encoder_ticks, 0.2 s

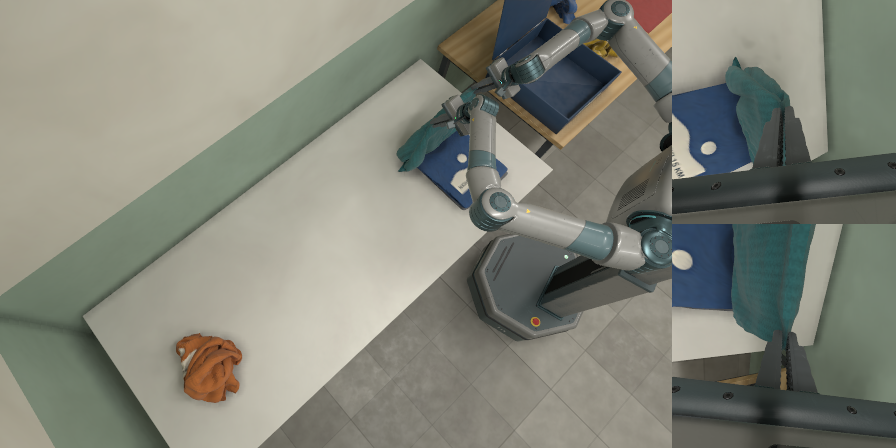R joints 97 33 -96 104 64 -85 -2, 722 -173 1118, 50 -14 -85, 82 -22 52, 7. L joints 96 22 -95 89 69 -69 147, 779 42 1118, 50 -13 -85, 83 -22 52, 5. Torso joints 801. Base. Camera 602 967 2425, 19 -29 -94, -84 -54 -1
3155,2422,952,3235,2772,1085,2030,7,3136,2300,969,3057,2835,1267,3719,5,801,0,0,2048

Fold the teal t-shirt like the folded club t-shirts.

3150,2425,949,3268,2760,1075,2059,7,3136,2318,958,3102,2817,1272,3754,0,802,0,0,2048
